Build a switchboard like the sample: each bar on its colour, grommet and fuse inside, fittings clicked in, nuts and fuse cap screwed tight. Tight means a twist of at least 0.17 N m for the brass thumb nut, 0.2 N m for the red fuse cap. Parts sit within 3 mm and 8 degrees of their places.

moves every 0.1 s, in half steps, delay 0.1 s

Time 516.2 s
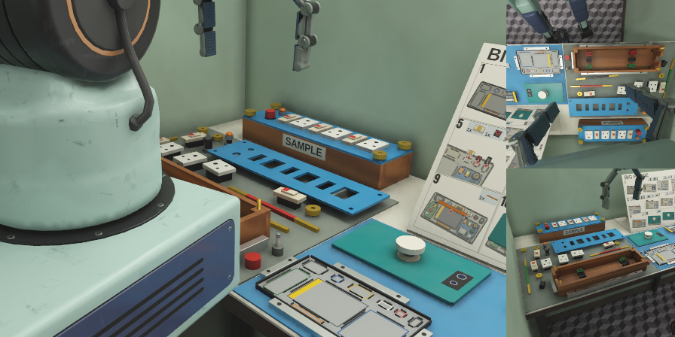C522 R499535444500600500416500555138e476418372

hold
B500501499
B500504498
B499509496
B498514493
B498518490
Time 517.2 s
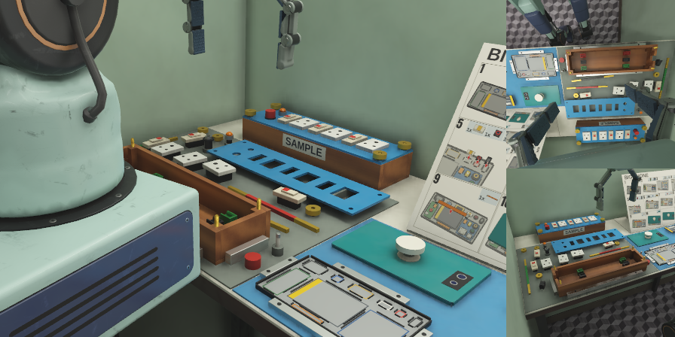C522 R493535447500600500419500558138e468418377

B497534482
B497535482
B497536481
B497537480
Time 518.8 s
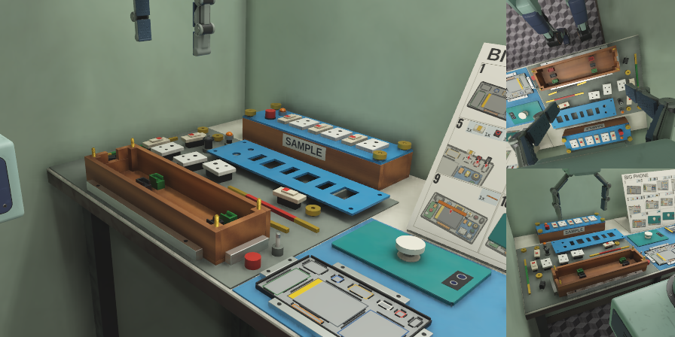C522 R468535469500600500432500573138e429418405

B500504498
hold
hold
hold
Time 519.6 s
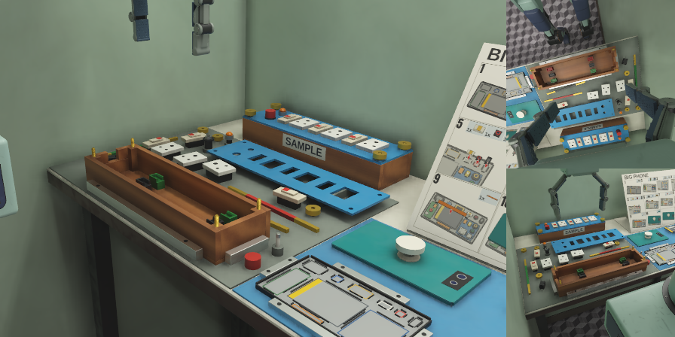C522 R468536470500600500428500570138e428419406

R550548485500436500460
R563570481500420500460
R571584477500406500460
R575590475500400500460
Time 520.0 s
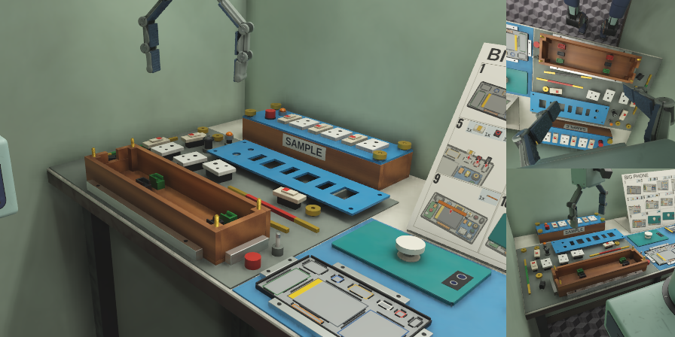C522 R479548466500600500403500525128e436422410

R577590474501400498460
R574590476501406498460
R564590479501416498460
R549582483501434498460
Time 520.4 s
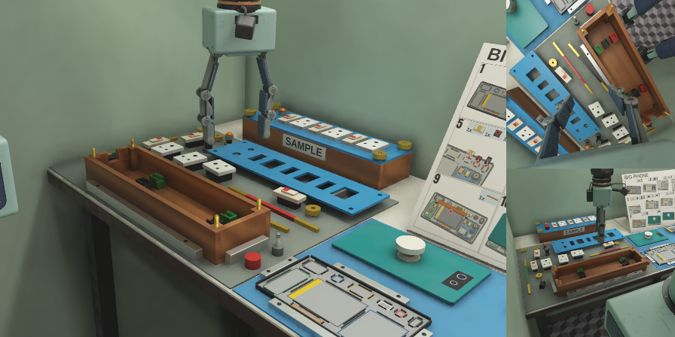C522 R495568460500600500411499455072e456432413

R530566489501458498460
R515544496501480498467
R504526501
R500512500
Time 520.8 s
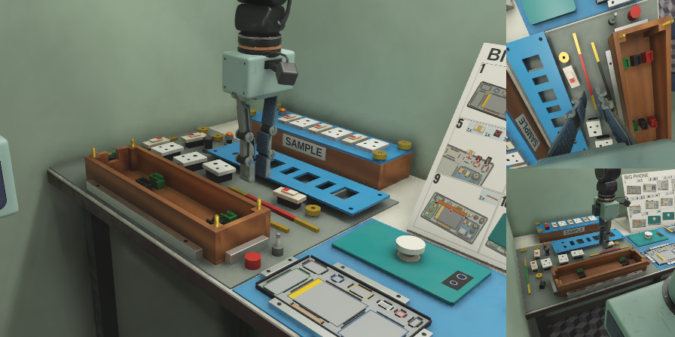C522 R501580459499600500426500432017e468442414

hold
R500500500
hold
hold
R500500500
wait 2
R500512500
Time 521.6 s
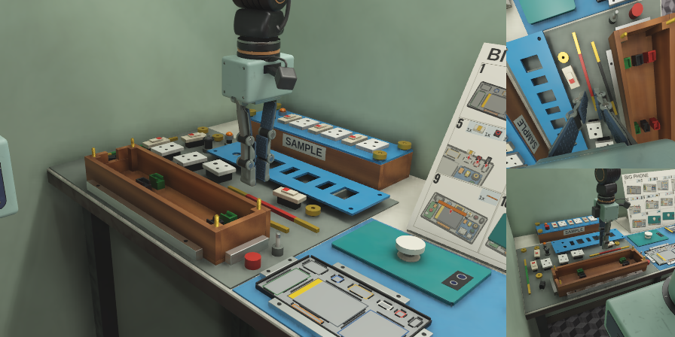C522 R501582459500600500426500433017e469442414

R500524500500498500500
R500532503498498499500
R500534503
R499530502
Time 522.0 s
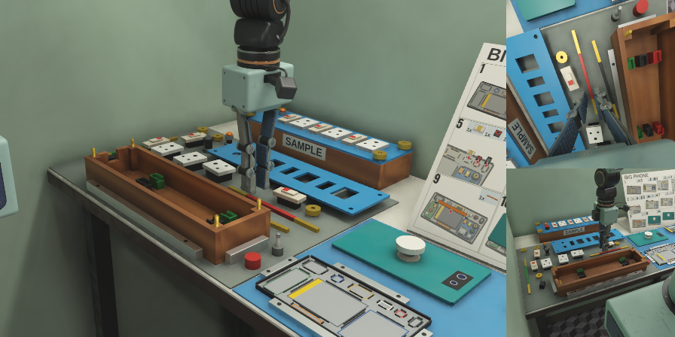C522 R501586459500600500427500432017e471445416

R500522500
R500510500
R500504500
hold
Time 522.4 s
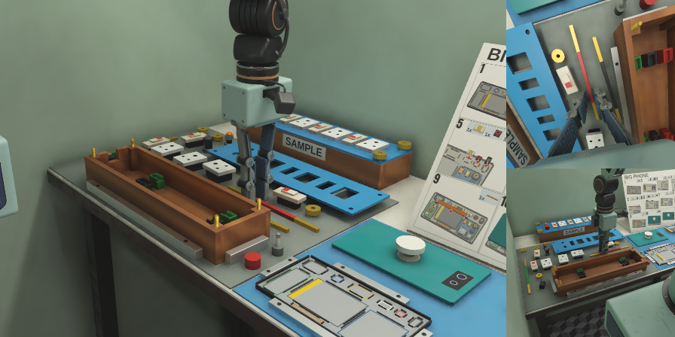C522 R501591459501600499427500432017e472448419

hold
R500502500500500500492
R500502500500500500492
R500502500500500500492
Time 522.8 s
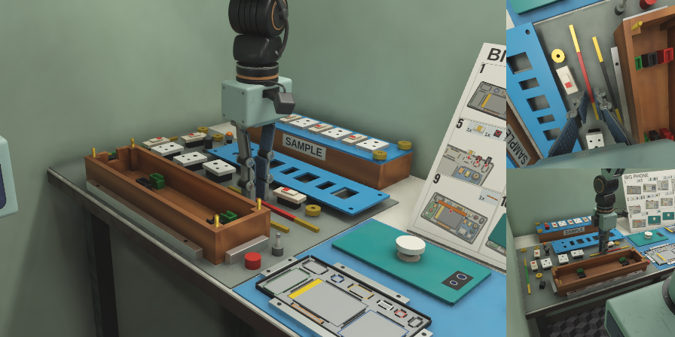C522 R501591459501600500427500432012e472448419

R500500500500500500492
hold
hold
hold
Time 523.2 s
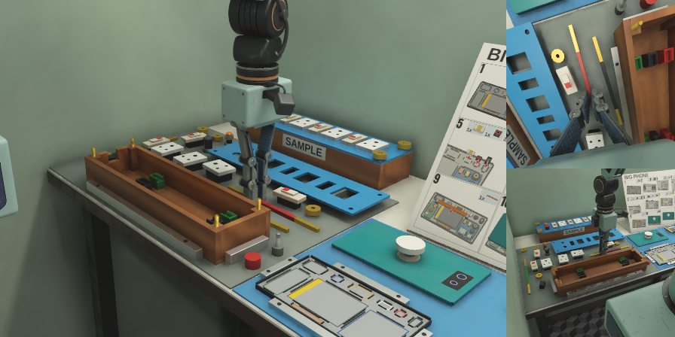C522 R501591459501600500427500432006e472448419

hold
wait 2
R500484500
R497466500
R487438498499500502500
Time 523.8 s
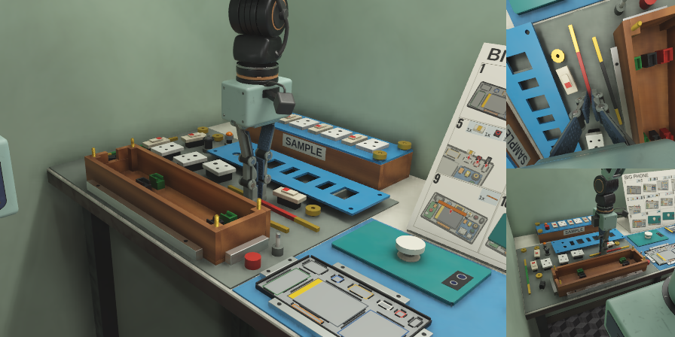C522 R501590459501600500427500432006e472447418

R472418495494500505500
R441420487490500510500
R408438484487500515500
R386464480482500519500
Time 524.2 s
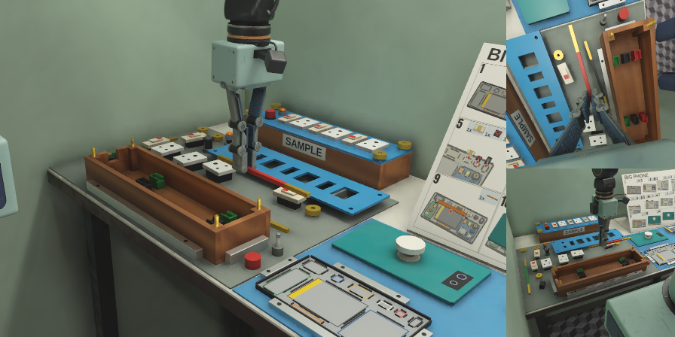C522 R494575458497600496427495432006e464438413

R379490477480500520500
R389516480483500520500
R408532484486500517500
R441546487489500512500
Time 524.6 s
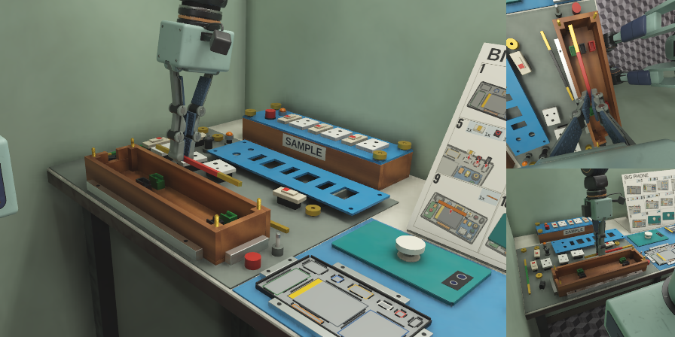C522 R470571453484598484428478434006e458434415

R473550493
R491540496
R497524498
R498512499
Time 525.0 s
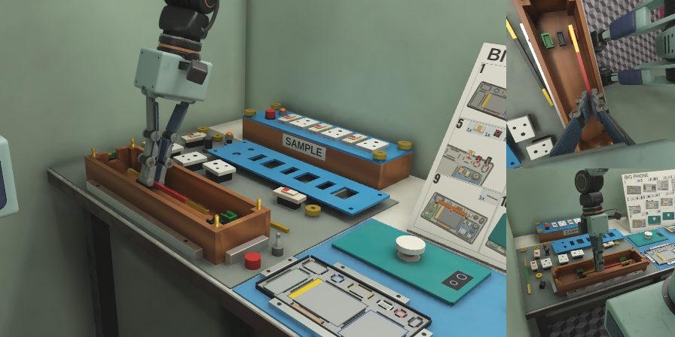C522 R462581451479596479430471435006e462440421

hold
hold
hold
R500500500
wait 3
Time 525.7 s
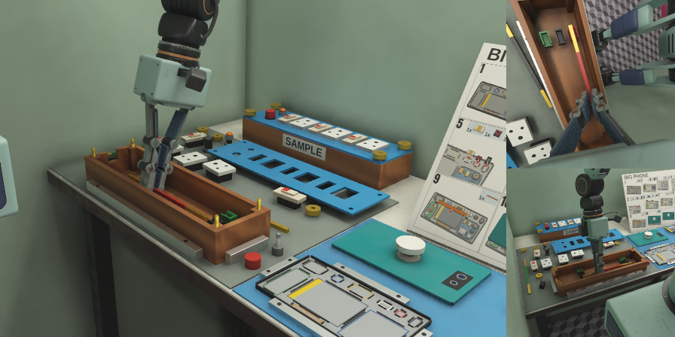C522 R462583451479596480430471435006e462440422

R497502498
R495506497
R495508497
R498510499
R500512500
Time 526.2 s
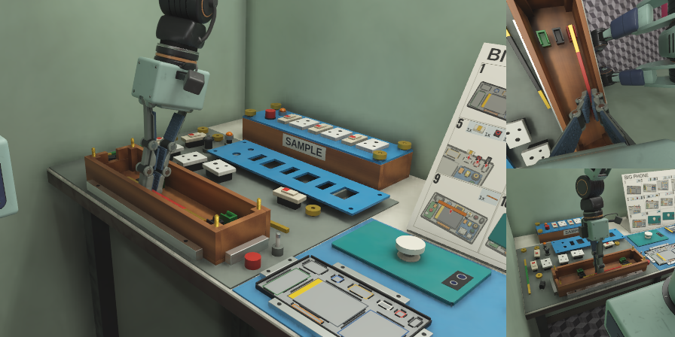C522 R461584451479596480430471435006e463441422

R500510500
R500506500
hold
hold
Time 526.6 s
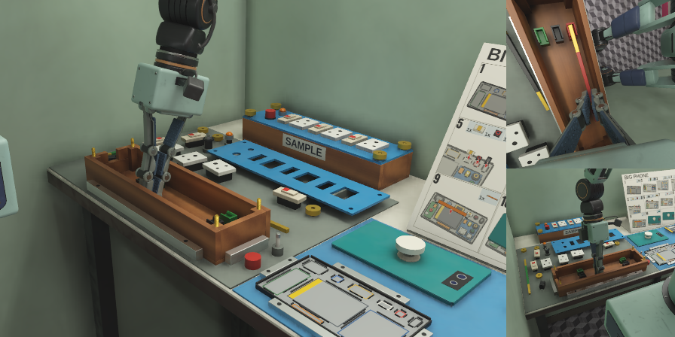C522 R461586451479596480430471435006e464442423

R502500501500500500510
R502500501500500500506
R502500501
hold
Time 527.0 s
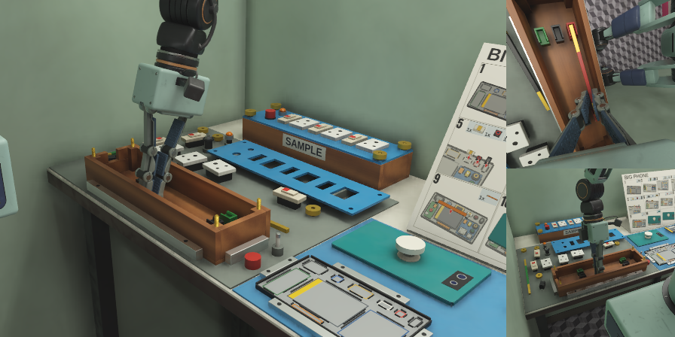C522 R461586451479596480430471435012e464442423

hold
hold
hold
R502486501
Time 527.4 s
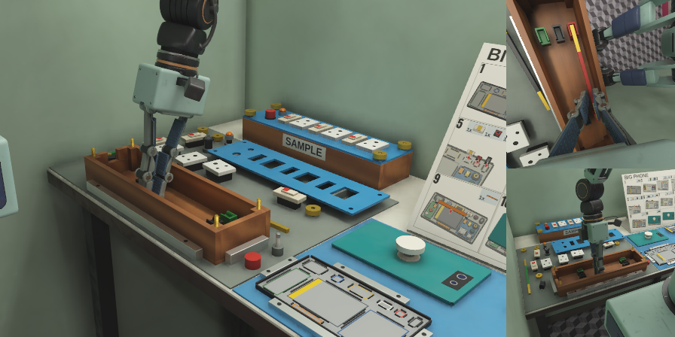C522 R461586451479596480430471435012e464442423

R505472503
R506460509502498501500
R501454516503494502500
R490452537510478503500
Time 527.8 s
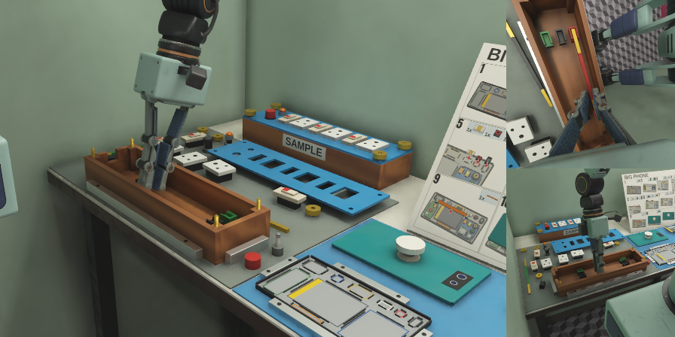C522 R462581452479596480430471435012e462439421

R479458564519458504500
R468470590525438506500
R462484608531424505500
R460494614532420503500
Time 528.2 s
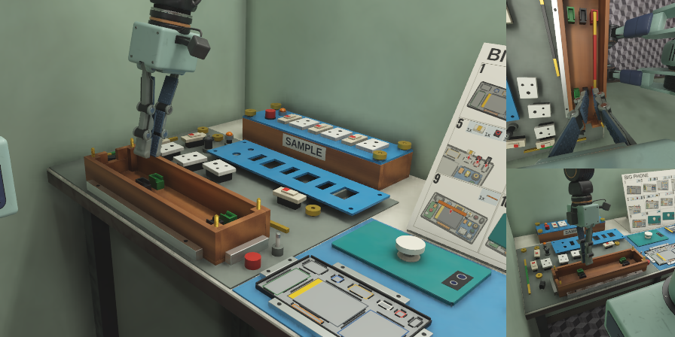C522 R458572465481597487453479414012e459436419

R459498616532420501500
R459500616531420498500
R459504616532420496500
R461512612532422493500
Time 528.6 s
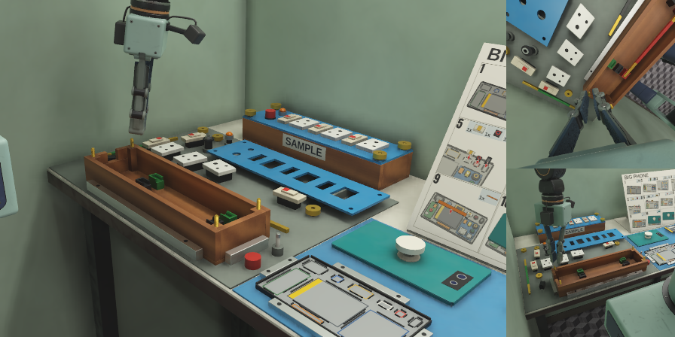C522 R449571490485599499512501401012e461442426

R464522602529430491500
R472538576520448492500
R483548547513468495500
R495540521507486497500
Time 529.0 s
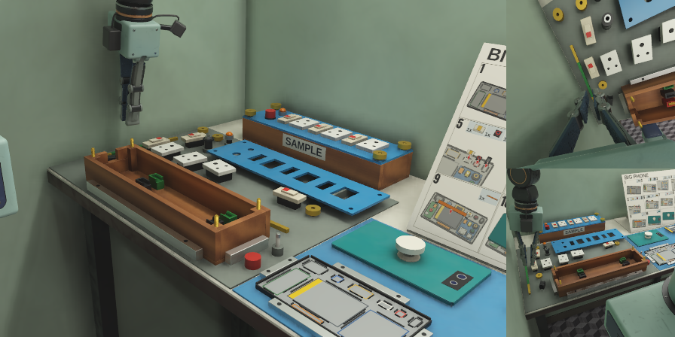C522 R441576511488599511559516421012e463451436

R499524504
R501512498503500500500
R501508498
hold
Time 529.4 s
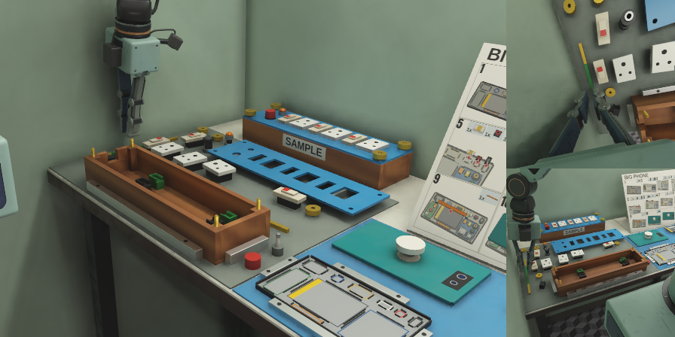C522 R440582514488598513565517426012e463455440

hold
hold
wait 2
R500508500
R498518499500502500500
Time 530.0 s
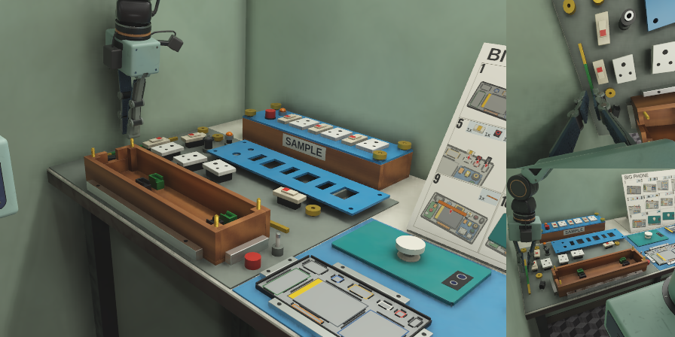C522 R440582514489598513565518426012e463455440

R497528500
R497530500501502498500
R499528502
R500520500
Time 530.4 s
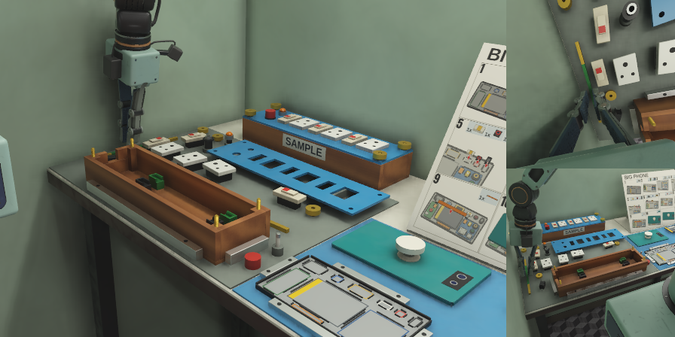C522 R440588514489598514564517425012e463457442

R501510498
hold
hold
R500500500500500500488
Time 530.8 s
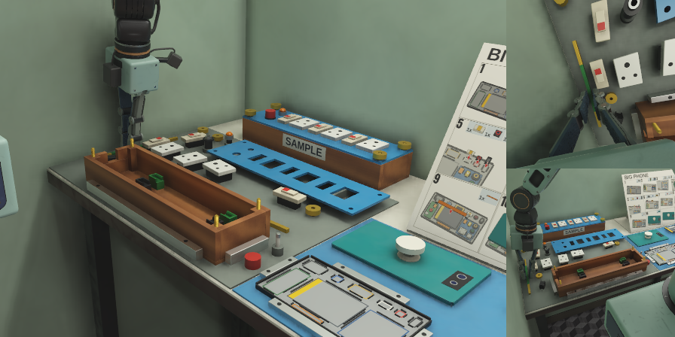C522 R440590514489598514564518425012e463459443

hold
hold
hold
hold
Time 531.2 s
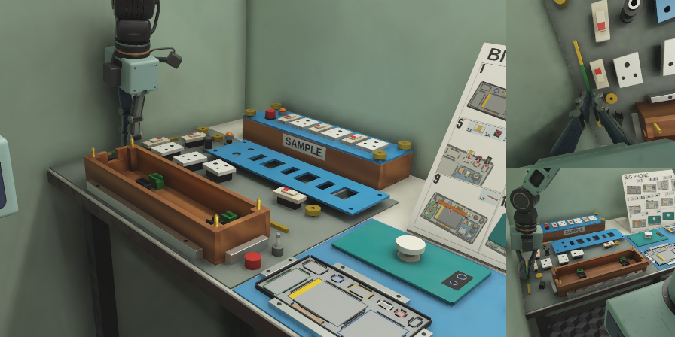C522 R440590514489598514564518425007e463459443

hold
hold
hold
Re511508495
Re527520490
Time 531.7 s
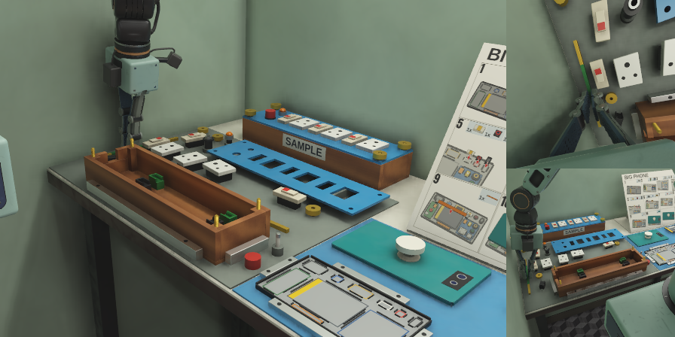C522 R440590514489598514564517425006e463459443

Re538528485
Re542534483
Re540536482
R500500503
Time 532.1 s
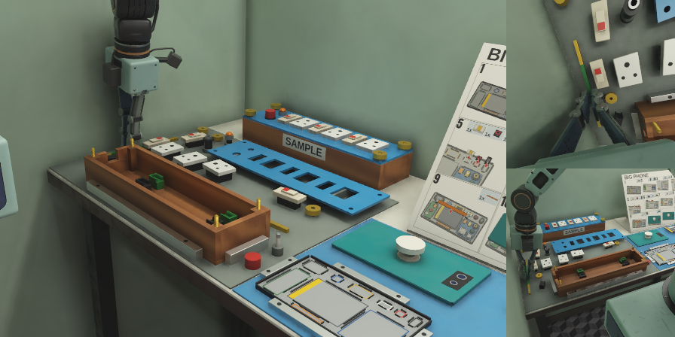C522 R440590514489598514564517425006e470464440

hold
hold
hold
R501484498
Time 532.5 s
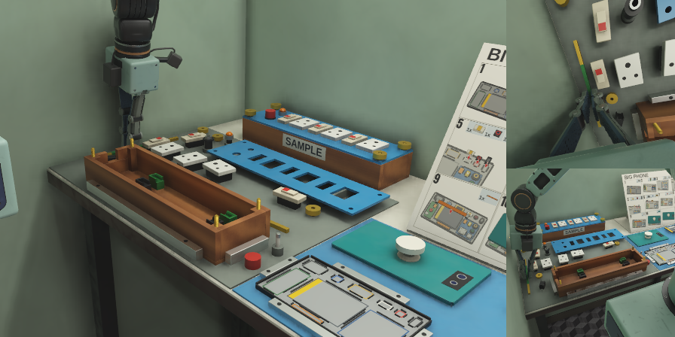C522 R440590514489598514564518425006e472467439

R502464497
R506436485498508499500e501458468
R514416470498520499500e493436451
R530418441498542496500e479412433
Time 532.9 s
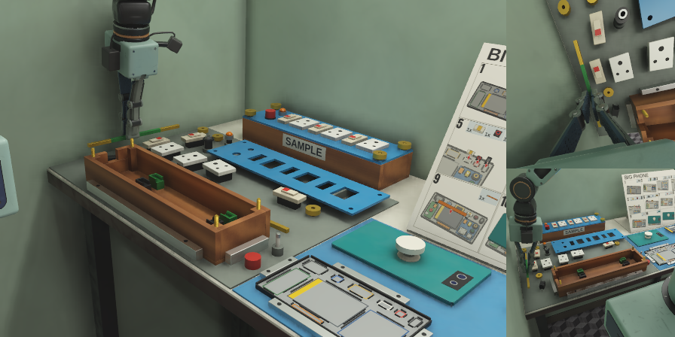C522 R441580512491599514560517422006e472462436

R543438413498562496500
R551464394500574497500
R554488386501580496500
R558498382502584497500
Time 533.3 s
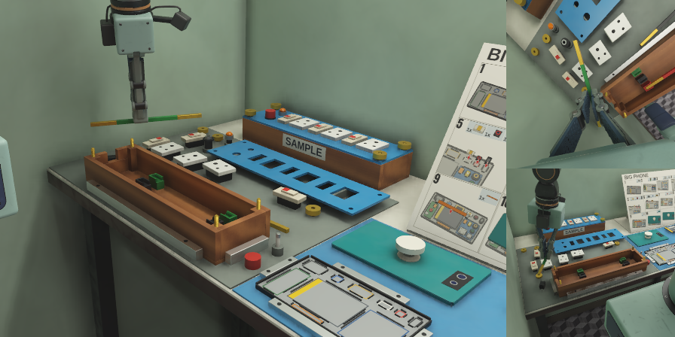C522 R451569492501599517518516403006e465441420

R558500384507584497500
R559504383510584497500
R554506391510578497500
R537508421508558499500
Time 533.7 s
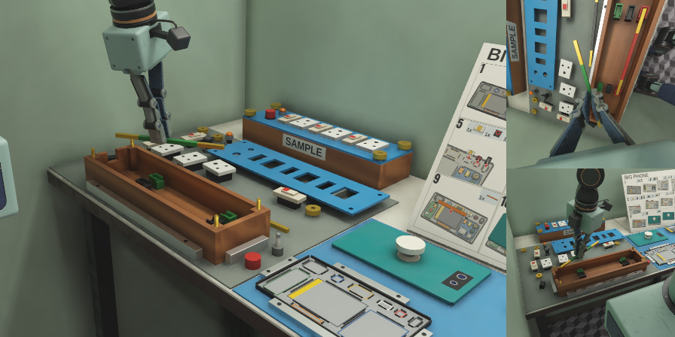C522 R463569467514597519459523412006e448426410

R524512453506534499500
R518514471502522497500e477498525
R514512473501520498500e479500526
R511514468503520500500e500502510
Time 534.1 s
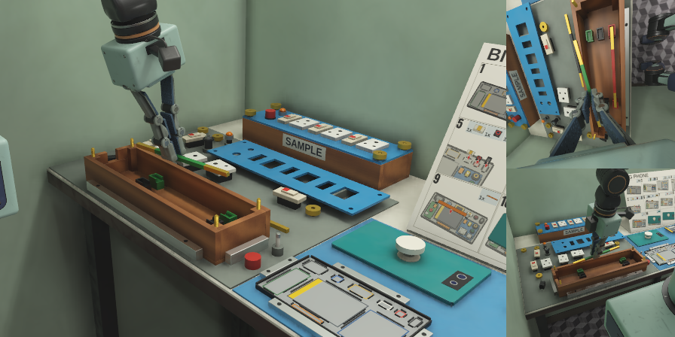C522 R469572456519596519438527427006e439423412

R511520474503518500500e541512488
R513538482503514500500e580528484
R512542497504508501500e585536492
R505532506e560530499
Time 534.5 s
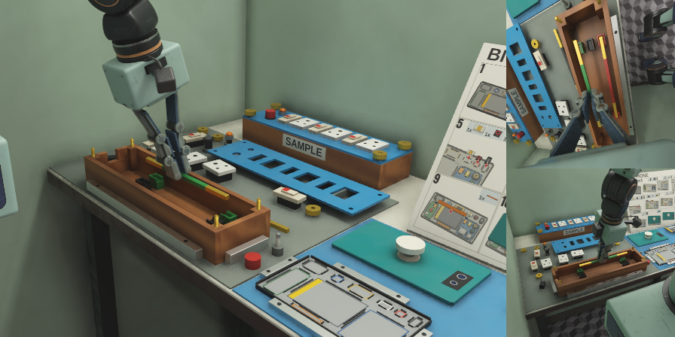C522 R471578451521596519430528434006e447426411

R502520504e534522500
R502510501e517512500
R500504500e507506500
Re502502501
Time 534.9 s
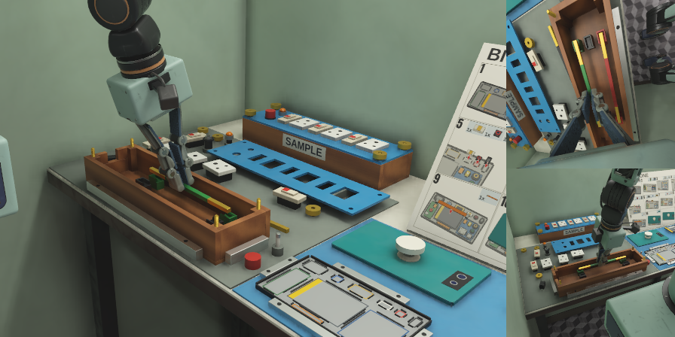C522 R471582452521596519430529435006e456431411

hold
hold
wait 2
R503502502
R504504505
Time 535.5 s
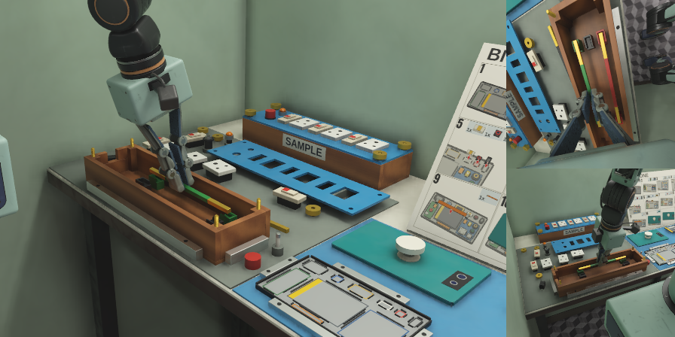C522 R472582452521596519430529435006e456431411

R504508505
R502510501
R500510500501500498500
R500508500
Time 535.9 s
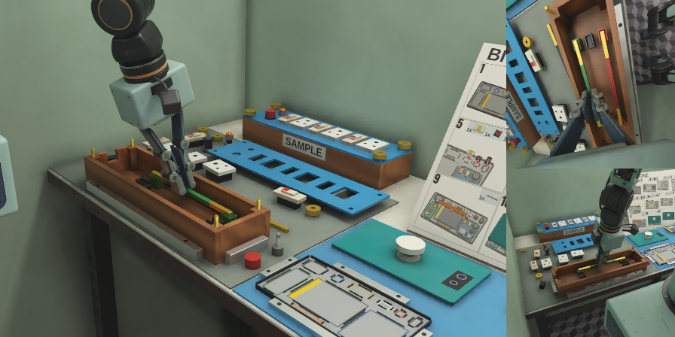C522 R472584453521596519429529435006e458433412

R500506500
hold
hold
hold
R498500499500500500510
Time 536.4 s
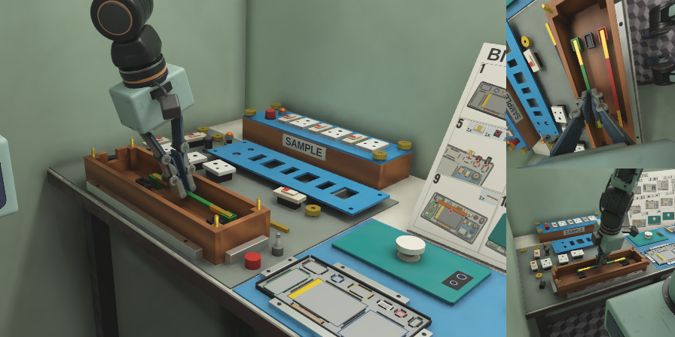C522 R472585453522596520430530435006e461434412

R498500499500500500506
hold
hold
hold
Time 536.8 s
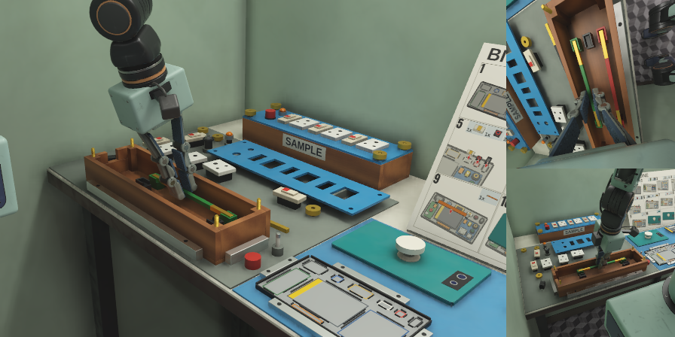C522 R472585453522596520430530435012e461434412

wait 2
R497486498
R496472495
R496462492499500502500
R500462493496500502500
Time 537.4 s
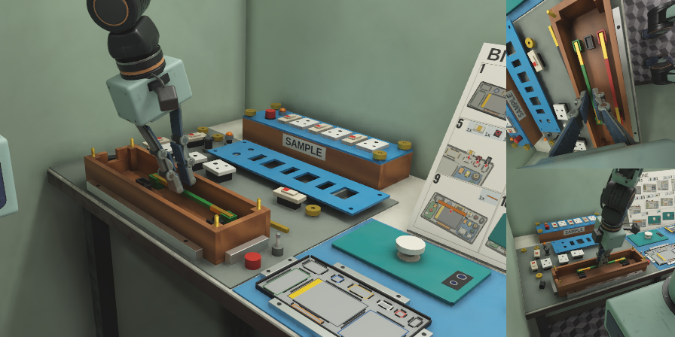C522 R471581452522596520430529435012e457431411

R506480492494500505500e425476532
R514492498494498505500
R519498504497498505500
R520500502497498505500e440508570
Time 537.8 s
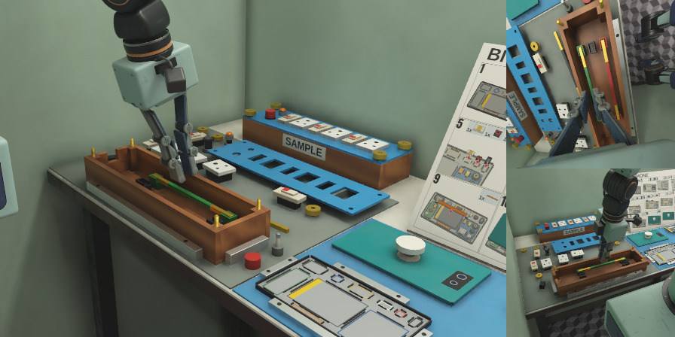C522 R473577451518597517430525434012e442426416

R521498498495498504500e430514578
R523490502494498501500e442514560
R524492500494500501500
R534498497491498506488
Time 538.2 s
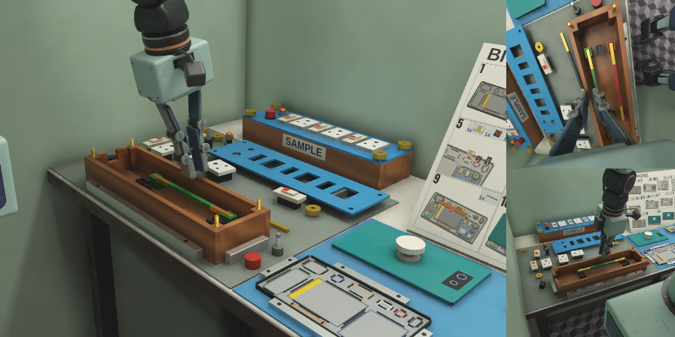C522 R478575452515598514430521432012e430428430

R564502499485494514500
R586506497479492519500
R573520494481494516500
R541530495489498509500
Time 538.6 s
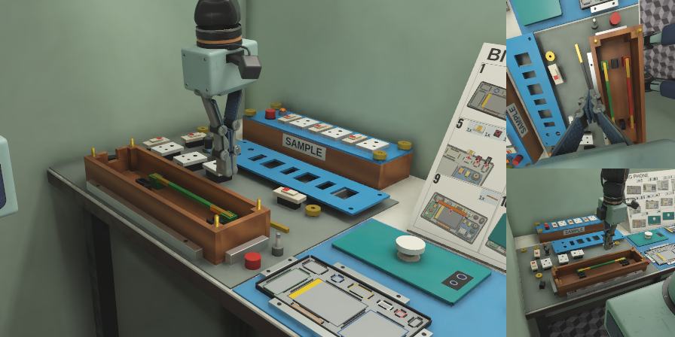C522 R492576451504600503432505427000e431437443

R514526498
R503518500500500500500
R499510502
R499506502
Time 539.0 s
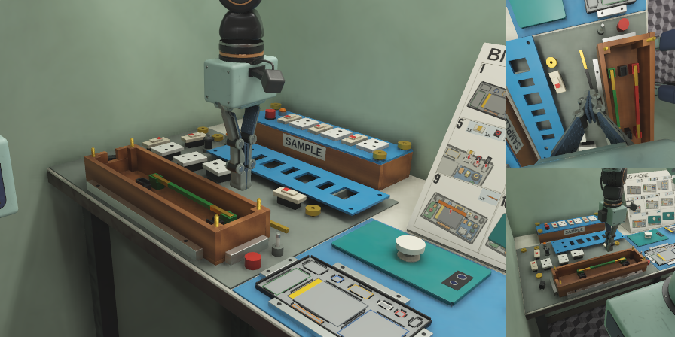C522 R495581451501600499432500427000e437445449

R500502500
hold
hold
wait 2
R500510500
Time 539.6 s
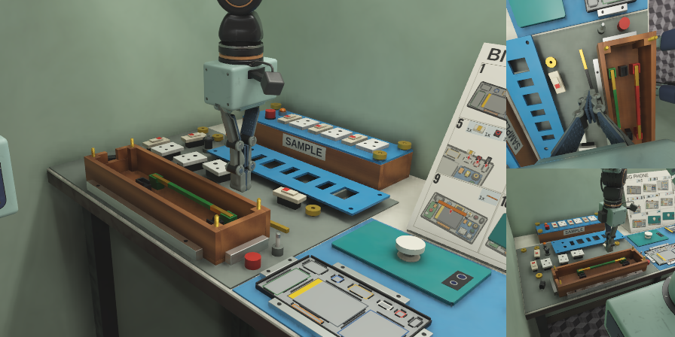C522 R495582451501600500432501427000e437445449

R500520500500498500500
R500526500
R500528500
R500528500
